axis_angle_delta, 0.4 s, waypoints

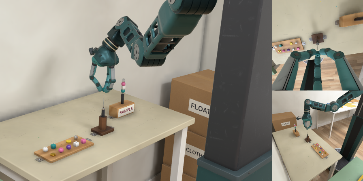R 580 -201 180, -1 0 -100, -61 -79 0, 12, tips 0 -14 152, 13 7 152, -13 7 152. Base. Camera -578 921 740, 63 -71 -33, -73 -68 7

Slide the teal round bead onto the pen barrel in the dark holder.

position: 0.1 0.0 -1.0; rotation: -0.24 -0.32 -0.92 0.1; gripper: 0.0; thumb: 0.0 0.8 -0.4; index: -1.0 -0.7 -0.6; middle: 1.0 -0.7 -0.6
base: 0.0 0.0 0.0
